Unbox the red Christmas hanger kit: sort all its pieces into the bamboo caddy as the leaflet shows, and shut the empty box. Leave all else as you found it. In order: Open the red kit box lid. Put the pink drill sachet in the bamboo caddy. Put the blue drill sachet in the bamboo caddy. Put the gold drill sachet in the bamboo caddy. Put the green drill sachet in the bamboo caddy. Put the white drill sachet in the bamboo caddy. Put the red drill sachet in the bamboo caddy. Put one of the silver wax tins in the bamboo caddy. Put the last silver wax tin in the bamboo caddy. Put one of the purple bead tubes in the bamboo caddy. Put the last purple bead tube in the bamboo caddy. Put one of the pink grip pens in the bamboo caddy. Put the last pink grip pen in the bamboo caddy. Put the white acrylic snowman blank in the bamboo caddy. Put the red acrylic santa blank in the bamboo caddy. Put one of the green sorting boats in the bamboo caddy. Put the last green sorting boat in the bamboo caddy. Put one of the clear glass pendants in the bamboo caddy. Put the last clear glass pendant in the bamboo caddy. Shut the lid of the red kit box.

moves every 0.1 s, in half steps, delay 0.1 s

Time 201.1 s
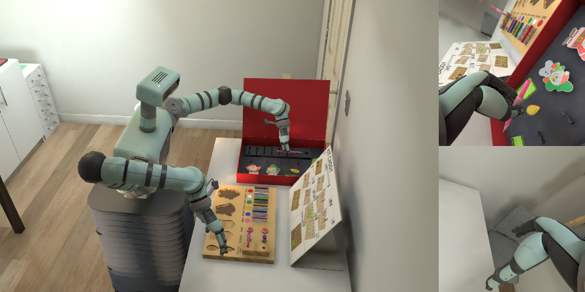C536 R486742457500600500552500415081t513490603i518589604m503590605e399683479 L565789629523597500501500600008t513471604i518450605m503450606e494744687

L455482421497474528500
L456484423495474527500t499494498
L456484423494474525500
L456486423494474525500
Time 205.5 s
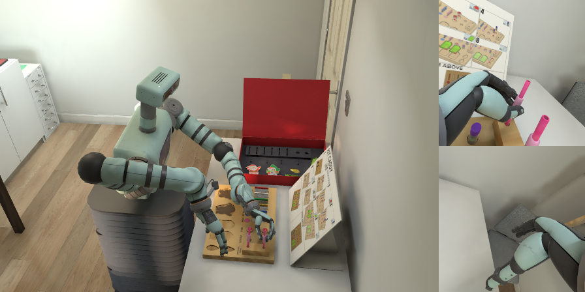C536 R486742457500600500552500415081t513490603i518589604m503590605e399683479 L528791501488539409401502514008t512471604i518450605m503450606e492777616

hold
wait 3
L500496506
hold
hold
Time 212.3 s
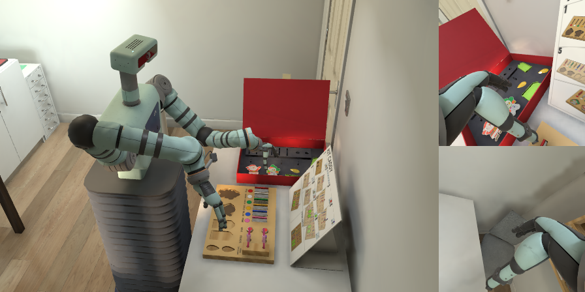C536 R486715457500600500552500415081t513490603i518589604m503590605e400652480 L544775594527595485448501415081t513511603i518411604m504410605e472764629

L514536575510470521500
L514536575508470520500
L514538575508470520500e520484506
L511540575507470521500e525480512
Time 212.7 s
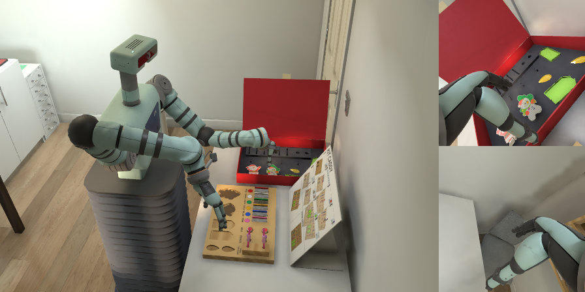C536 R486715457500600500552500415081t513490603i518589604m503590605e400652480 L547784610514599497469501405081t513511603i518411604m504410605e473763628

L512538572505472520500
L509540552504480513500
L504538530503488506500
L500522514
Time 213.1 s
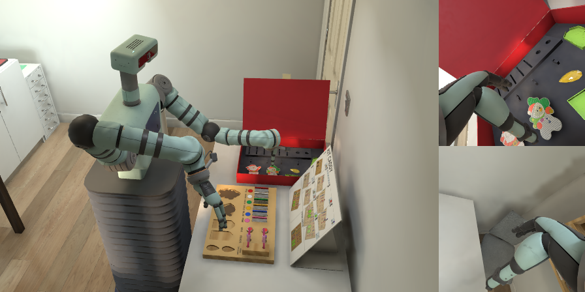C536 R486715457500600500552500415081t513490603i518589604m503590605e400652480 L549792623501600502486502401081t513511603i518411604m504410605e478759631

L499504504
L499498501500500500500
hold
hold
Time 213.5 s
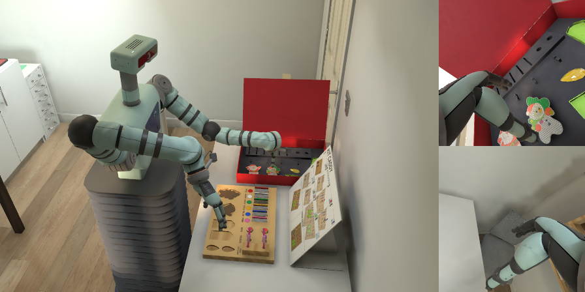C536 R486715457500600500552500415081t513490603i518589604m503590605e400652480 L549796624500600502488502401081t513511603i518411604m504410605e478758631

L497496503
hold
hold
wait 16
L501518499499502501500
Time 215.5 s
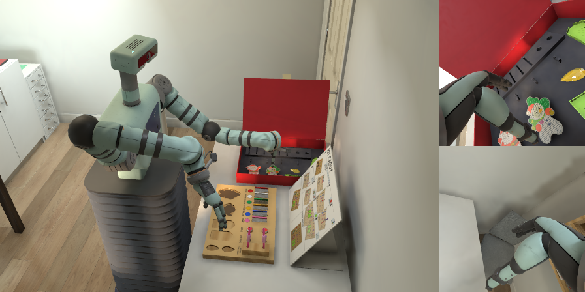C536 R486715457500600500552500415081t513490603i518589604m503590605e400652480 L549796625500600502488502401081t513511603i518411604m504410605e478759631

L501542496497502500500
L501550499499502499500
L500550500
L499546501
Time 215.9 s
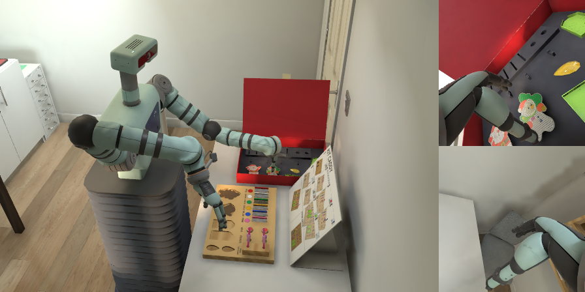C536 R486715457500600500552500415081t513490603i518589604m503590605e400652480 L550804624500600502487502401081t513511603i518411604m504410605e479758632

L497540503
L497522503
hold
L499496501
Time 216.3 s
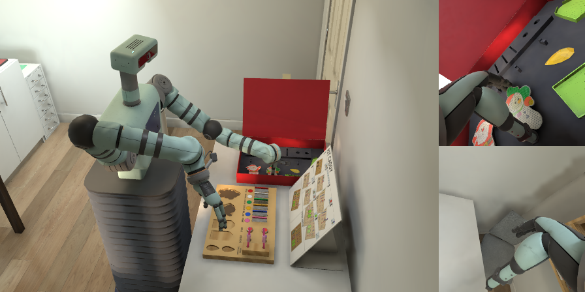C536 R486715457500600500552500415081t513490603i518589604m503590605e400652480 L550813624500600502486502401081t513511603i518411604m504410605e480757632

Lt500492502i500506501m500503500
Lt500490502i500508501m500505500
Lt500494501i500505501
Lt500497501i500503501m499500500
Lt500492502i499506502m500501500
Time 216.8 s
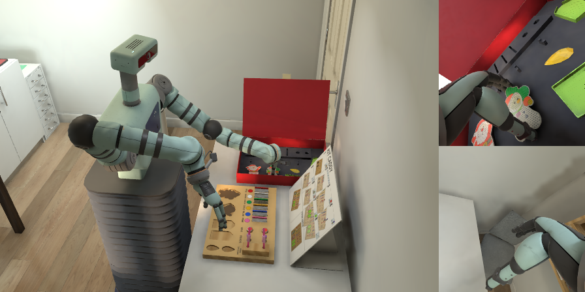C536 R486715457500600500552500415081t513490603i518589604m503590605e400652480 L550813624500600502486502401081t513508604i518414604m504413605e480757632

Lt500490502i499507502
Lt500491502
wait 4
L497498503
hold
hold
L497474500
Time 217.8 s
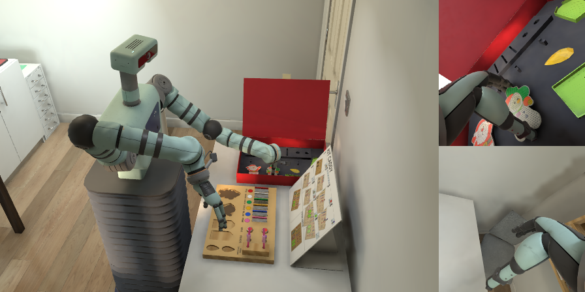C536 R486715457500600500552500415081t513490603i518589604m503590605e400652480 L550813624500600502486502401081t513507604i518414605m503413605e480757632

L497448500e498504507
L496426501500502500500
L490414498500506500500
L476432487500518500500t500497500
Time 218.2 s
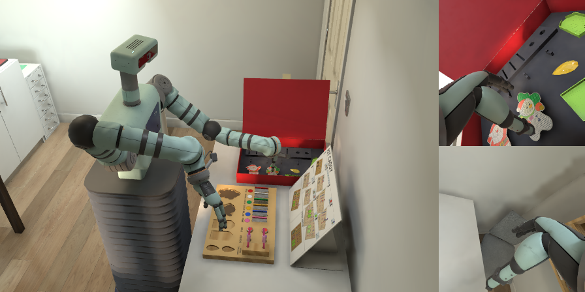C536 R486715457500600500552500415081t513490603i518589604m503590605e400652480 L550800623500600501485501401071t513500606i518420606m503414605e479759633

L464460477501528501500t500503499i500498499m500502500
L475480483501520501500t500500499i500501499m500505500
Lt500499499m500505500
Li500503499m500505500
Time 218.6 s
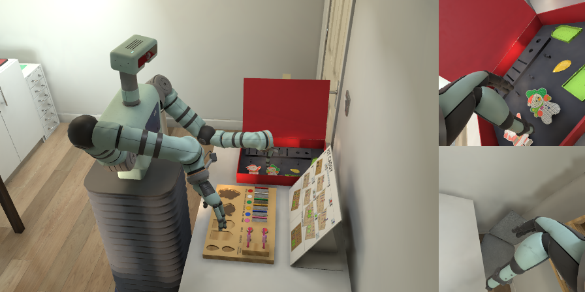C536 R486715457500600501552500415081t513490603i518589604m503590605e400652480 L545793619500600501471501404069t513500605i518420606m504417605e473764632

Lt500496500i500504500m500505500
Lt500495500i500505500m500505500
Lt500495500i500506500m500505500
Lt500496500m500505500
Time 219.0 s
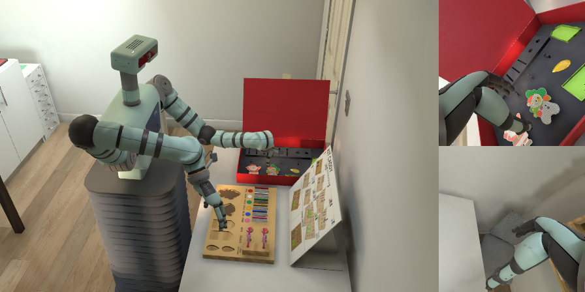C536 R486715457500600500552500415081t513490603i518589604m503590605e400652480 L545793620500600501471501404060t513496605i517425605m504423605e473764632

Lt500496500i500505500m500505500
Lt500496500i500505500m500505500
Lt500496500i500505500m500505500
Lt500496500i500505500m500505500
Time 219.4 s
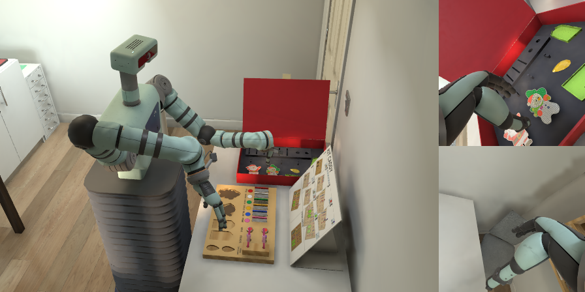C536 R486715457500600500552500415081t513490603i518589604m503590605e400652480 L545793619500600501471501404048t513491605i517432605m504429605e473764632

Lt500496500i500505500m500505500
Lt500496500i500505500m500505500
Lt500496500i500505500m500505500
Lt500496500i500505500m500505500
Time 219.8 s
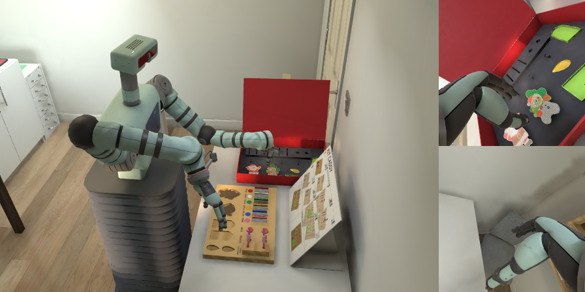C536 R486715457500600500552500415081t513490603i518589604m503590605e400652480 L545793619500600501471501404037t513486605i517438605m504436605e473764632

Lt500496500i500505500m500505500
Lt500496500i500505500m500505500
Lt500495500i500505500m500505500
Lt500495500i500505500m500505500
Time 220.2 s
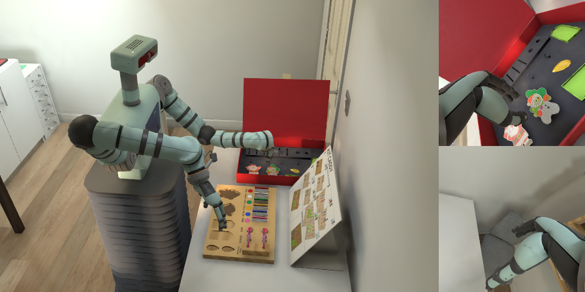C536 R486715457500600500552500415081t513490603i518589604m503590605e400652480 L545793619500600501471501404026t513482605i517444605m504442605e473764632

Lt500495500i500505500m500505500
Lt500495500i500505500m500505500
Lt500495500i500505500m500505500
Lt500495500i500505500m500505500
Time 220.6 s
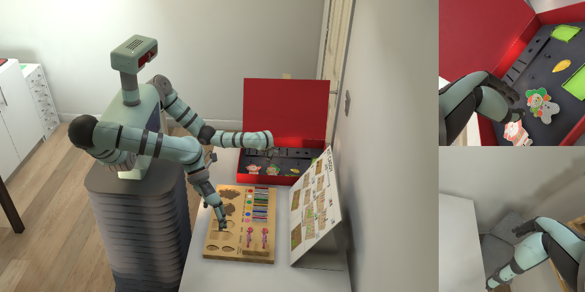C536 R486715457500600500552500415081t513490603i518589604m503590605e400652480 L545793619500600501471501404014t513476605i517450605m504448605e473764632

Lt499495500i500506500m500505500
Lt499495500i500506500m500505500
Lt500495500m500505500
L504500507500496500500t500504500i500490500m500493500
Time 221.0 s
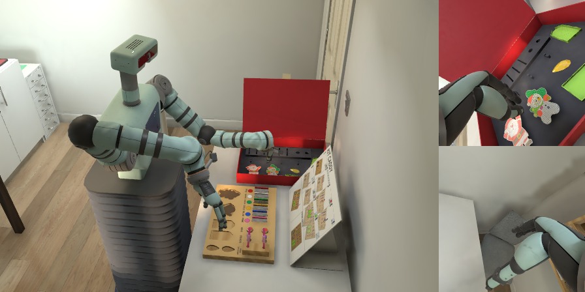C536 R486715457500600500552500415081t513490603i518589604m503590605e400652480 L545793619500600501471501404003t512470605i517456606m504454605e473764632

L514508517500486500500t500511500i500484500m500486500
L521514524500480500500t500517500i500480500m500485500
L521514524500480500500t500519500i500480500m500481500
L515510519499486499500t500519500i500481500m500481500
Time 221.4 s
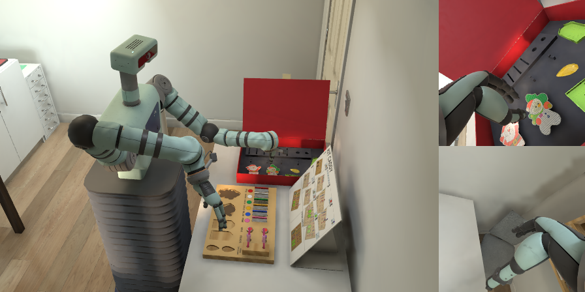C536 R486715457500600500552500415081t513490603i518589604m503590605e400652480 L548795622500600502480502402023t513479605i517443606m504443605e476761632

L507502510500494497500t500519499i500482499m500480499
Lt500518499i500482499m500481500
Lt500514498i500486498m500485500
hold
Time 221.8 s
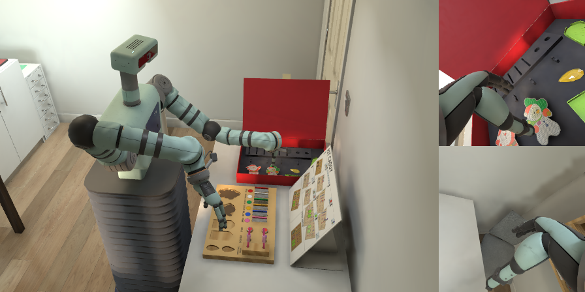C536 R486715457500600500552500415081t513490603i518589604m503590605e400652480 L550797625500600502487502401071t513502605i517419606m504419605e479758632

hold
hold
hold
hold
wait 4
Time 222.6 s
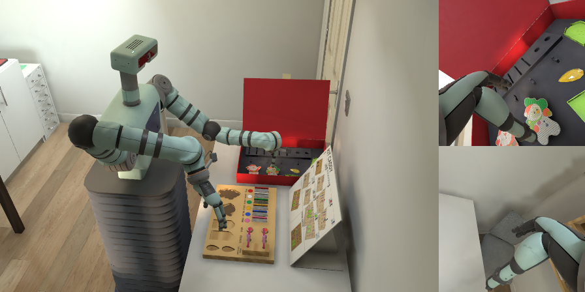C536 R486715457500600500552500415081t513490603i518589604m503590605e400652480 L550797625500600502486502401081t512510603i518411604m504410606e479758632

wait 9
L497518500
L496540499
L496548499499500501500
L497548500
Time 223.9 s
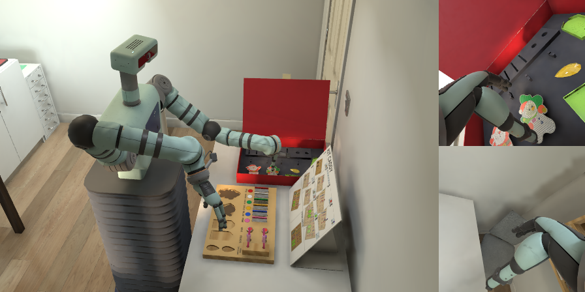C536 R486715457500600500552500415081t513490603i518589604m503590605e400652480 L550803624500600502486502401081t512510603i518411604m504410606e479759632

L499544501
L497538503
L497520503
hold
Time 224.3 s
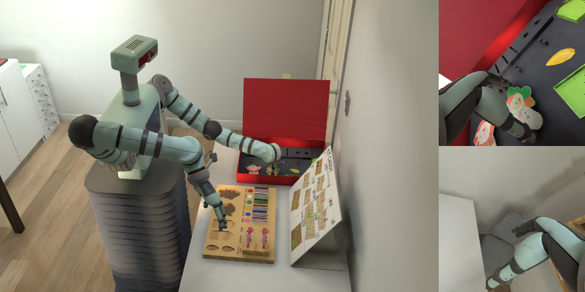C536 R486715457500600500552500415081t513490603i518589604m503590605e400652480 L550812624500600502486502401081t512510603i518411604m504410606e480757632

hold
Lt500492501i500506501m500503499
L497498503t500490501i500508501m500505499
Lt500496501i500504501m500505500
Lt500495501i500504501m500501500
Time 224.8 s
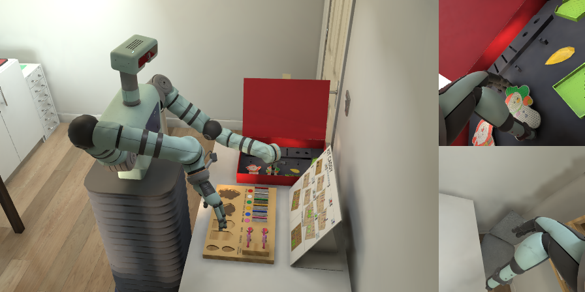C536 R486715457500600500552500415081t513490603i518589604m503590605e400652480 L550813624500600501486501401081t513506604i518412604m503413605e480757632

Lt500491502i500508503m500502501
Li499508502
hold
hold
L499494501
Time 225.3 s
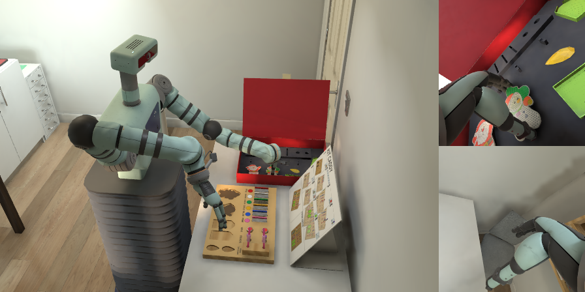C536 R486715457500600500552500415081t513490603i518589604m503590605e400652480 L550813624500600501486501401081t512507604i518413605m503413605e480757632

L499488501
L499480501
L497472503
L497460503e500502506
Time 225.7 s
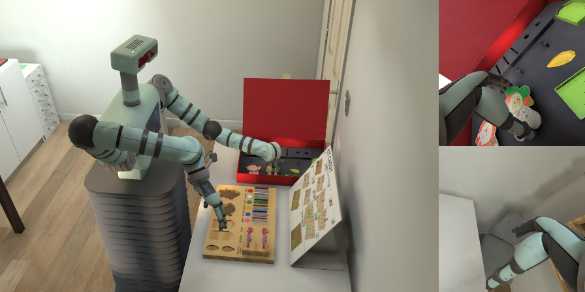C536 R486715457500600500552500415081t513490603i518589604m503590605e400652480 L550811624500600501486501401081t512507604i518413605m503413605e479758632

L497448500500502500500e499502504
L490436496500508500500e492508497
L482432490500514500500e482516493
L469452480500522500500e472528497
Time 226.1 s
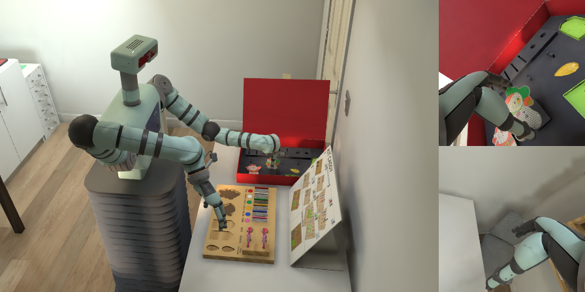C536 R486715457500600500552500415081t513490603i518589604m503590605e400652480 L549798623500600501482501402081t512507604i518413605m503413605e478760633

L461474474501532499500
L458488471501536499500
L457494470501536501500
L458496471501534501500
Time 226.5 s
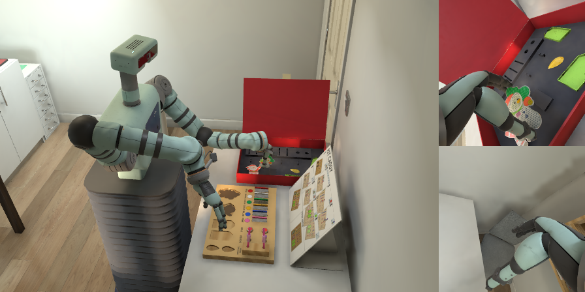C536 R486715457500600501552500415081t513490603i518589604m503590605e400652480 L542793618502600501462502407081t512507604i518413605m503413605e470767634

L459496470500534500500
L459498470499534501500
L458498471499534501500e481516527
L458500471500536500500
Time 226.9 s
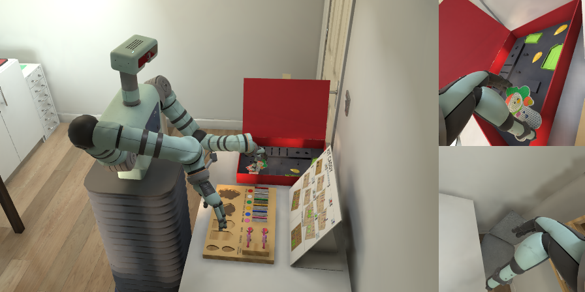C536 R486715457500600500552500415081t513490603i518589604m503590605e400652480 L532792610502600501436502423081t512507604i518413605m503413605e463773637

L458500471500536500500
L458500471499534501500
L458502471499534501500
L459502470500536500500e497502531
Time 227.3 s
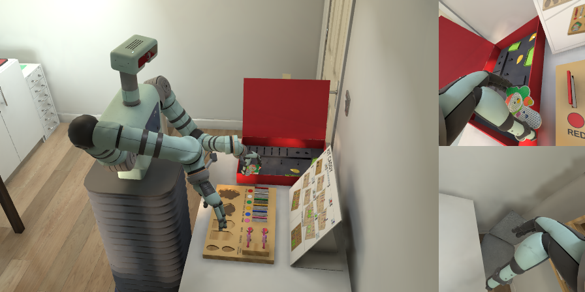C536 R486715457500600500552500415081t513490603i518589604m503590605e400652480 L522793602502600501418502443081t512507604i518413605m503413605e459776644

L459502472500534500500e501498533
L459502472499534501500e502496531
L458504471499536501500
L458506471499536501500
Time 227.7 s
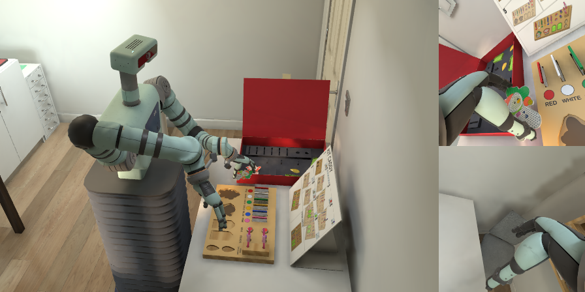C536 R486715457500600500552500415081t513490603i518589604m503590605e400652480 L513794595503600500405503468081t512507604i518413605m503413605e459776651

L459506470499534501500
L459506470500534500500
L459510470500534500500m502502500e517488523
L458520471499534501500
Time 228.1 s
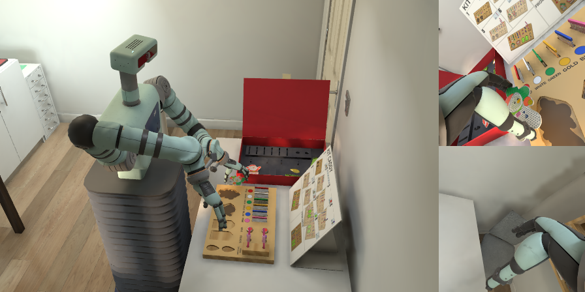C536 R486715457500600500552500415081t513490603i518589604m503590605e400652480 L504796588503600500400503495081t512507604i518413605m503413605e460775656

L464530474499530501500
L476538484499520501500
L490540496
L497524500
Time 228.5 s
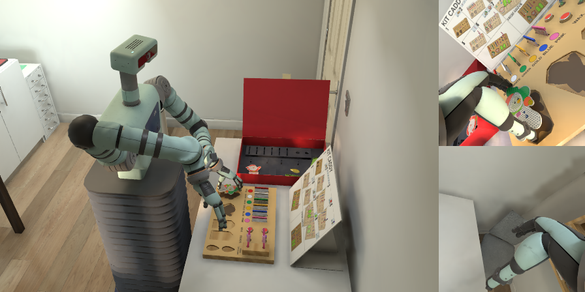C536 R486715457500600500552500415081t513490603i518589604m503590605e400652480 L498804583502600500401502513081t512507604i518413605m504414605e462773660

L499506501
hold
hold
L500502503499500501500
L500506503499500504500
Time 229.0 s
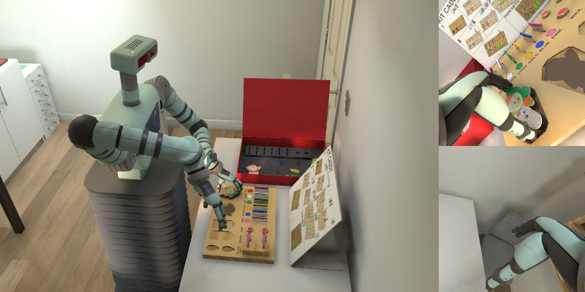C536 R486715457500600500552500415081t513490603i518589604m503590605e400652480 L498807583502600499401502513081t512507604i518413605m504414605e462773660

L499504501
L499502501t501493501i499505501m500501500
Lt500498500i500502500
Lt500501500i500499500m500499500
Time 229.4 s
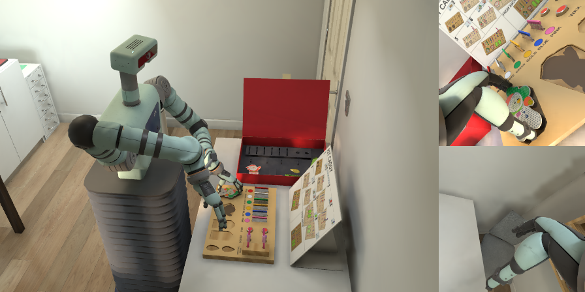C536 R486715457500600500552500415081t513490603i518589604m503590605e400652480 L498808583500600499401500513081t513507604i518413604m504413605e462773661

Lt500501500i500499500
Lt500502500i500499500m500498500
Lt500502500i500498500m500498500
Lt500503499i500497499
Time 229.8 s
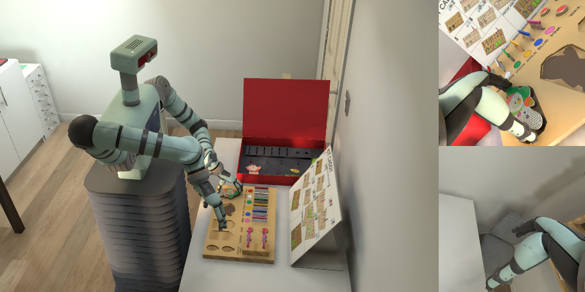C536 R486715457500600500552500415081t513490603i518589604m503590605e400652480 L498808583500600499401500513081t512510603i518411604m504412605e462773661

Lt500502500i500499500
Lt500501500
Li499500500
Lt501499500
Li500501500
L497496503
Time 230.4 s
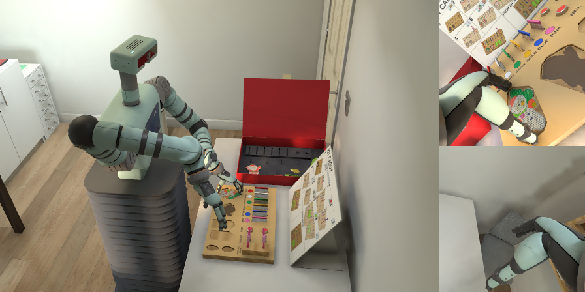C536 R486715457500600500552500415081t513490603i518589604m503590605e400652480 L498808583500600499401500513081t513511603i517410604m504411605e462773661

L497490503e506496500
L499482501
L499464501
L499444504
